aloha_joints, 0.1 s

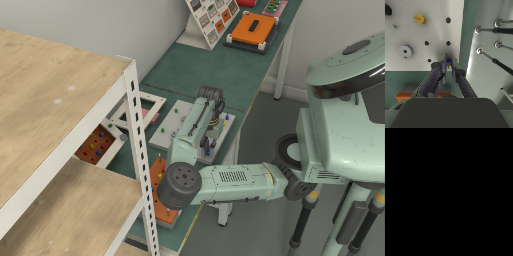R joints -31 107 78 135 -110 -86 4, 478 -211 23, 0 0 -100, -95 32 0, 10. Torso joints 569. Base. Camera 451 755 1094, 6 -71 -71, -100 -8 0
[-0.538, 1.861, 1.367, 2.349, -1.918, -1.506, 0.069, 0.08, 0.569, 0.000, 0.000, 0.000]

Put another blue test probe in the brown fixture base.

[-0.538, 1.861, 1.367, 2.349, -1.918, -1.506, 0.069, 0.00, 0.569, 0.000, 0.000, 0.000]
